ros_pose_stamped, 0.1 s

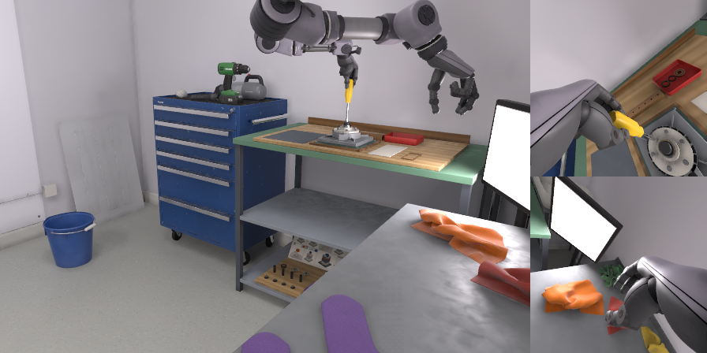R 380 -400 1120, 0 0 -100, 98 -18 0, 41, tips 15 19 124, 23 75 126, 5 75 125, -11 40 66, -27 38 59. L 438 462 1106, -5 2 -100, -70 -72 2, 20, tips 15 -28 124, 22 -64 125, 5 -62 125, -12 -43 56, -28 -40 50. Base. Camera -207 -1330 1243, 15 95 -29, 99 -15 1
right_pose: {position: {x: 0.3799, y: -0.4001, z: 1.1198}, orientation: {x: 0.767, y: 0.642, z: -0.002, w: 0.000}}
right_gripper: {position: 0.0414}
right_thumb: {thumb_x: 0.0149, thumb_y: 0.0185, thumb_z: 0.1245}
right_index: {index_x: 0.0230, index_y: 0.0749, index_z: 0.1257}
right_middle: {middle_x: 0.0050, middle_y: 0.0750, middle_z: 0.1254}
right_ring: {ring_x: -0.0113, ring_y: 0.0401, ring_z: 0.0660}
right_little: {little_x: -0.0270, little_y: 0.0375, little_z: 0.0594}
left_pose: {position: {x: 0.4379, y: 0.4620, z: 1.1065}, orientation: {x: -0.926, y: 0.376, z: 0.027, w: 0.002}}
left_gripper: {position: 0.0196}
left_thumb: {thumb_x: 0.0146, thumb_y: -0.0281, thumb_z: 0.1243}
left_index: {index_x: 0.0219, index_y: -0.0637, index_z: 0.1252}
left_middle: {middle_x: 0.0050, middle_y: -0.0616, middle_z: 0.1252}
left_ring: {ring_x: -0.0118, ring_y: -0.0428, ring_z: 0.0557}
left_little: {little_x: -0.0277, little_y: -0.0401, little_z: 0.0505}
base: {forward: 0.0000, left: 0.0000, turn_left: 0.000}

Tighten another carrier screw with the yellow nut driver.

right_pose: {position: {x: 0.3801, y: -0.3999, z: 1.1197}, orientation: {x: 0.767, y: 0.641, z: -0.001, w: -0.001}}
right_gripper: {position: 0.0417}
right_thumb: {thumb_x: 0.0145, thumb_y: 0.0184, thumb_z: 0.1248}
right_index: {index_x: 0.0233, index_y: 0.0751, index_z: 0.1257}
right_middle: {middle_x: 0.0050, middle_y: 0.0757, middle_z: 0.1254}
right_ring: {ring_x: -0.0114, ring_y: 0.0401, ring_z: 0.0661}
right_little: {little_x: -0.0273, little_y: 0.0374, little_z: 0.0591}
left_pose: {position: {x: 0.4390, y: 0.4633, z: 1.1074}, orientation: {x: -0.993, y: 0.116, z: 0.030, w: -0.001}}
left_gripper: {position: 0.0049}
left_thumb: {thumb_x: 0.0199, thumb_y: -0.0650, thumb_z: 0.1083}
left_index: {index_x: 0.0200, index_y: -0.0402, index_z: 0.1157}
left_middle: {middle_x: 0.0050, middle_y: -0.0492, middle_z: 0.1198}
left_ring: {ring_x: -0.0117, ring_y: -0.0428, ring_z: 0.0556}
left_little: {little_x: -0.0275, little_y: -0.0402, little_z: 0.0504}
